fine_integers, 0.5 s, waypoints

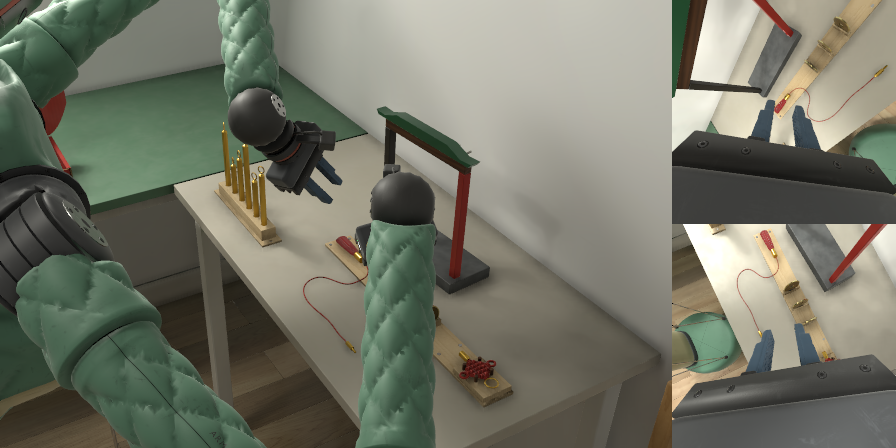R 574 -258 194, 26 49 -83, 96 -23 16, 30. L 562 -73 229, 61 3 -79, -72 -39 -57, 26. Camera 4 -1129 938, 40 74 -55, 88 -47 0
57350,-25756,19356,-21624,-17888,-7919,3014,56221,-7279,22917,-22282,14506,-7358,2641

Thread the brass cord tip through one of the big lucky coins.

53364,-26088,7080,-17888,-18312,-6879,3014,60049,-7793,13214,-20565,21023,-9457,2641
